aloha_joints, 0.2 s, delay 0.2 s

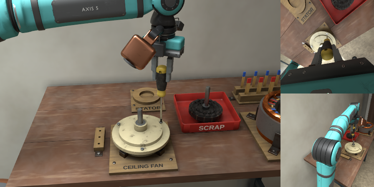R joints -30 11 78 -3 94 124, 672 331 228, -1 -7 -100, 100 -8 0, 31. Camera 841 -394 639, -26 80 -53, 95 30 -3
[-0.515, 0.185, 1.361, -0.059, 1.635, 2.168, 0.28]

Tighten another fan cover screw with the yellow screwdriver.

[-0.515, 0.183, 1.359, -0.057, 1.631, 2.126, 0.20]
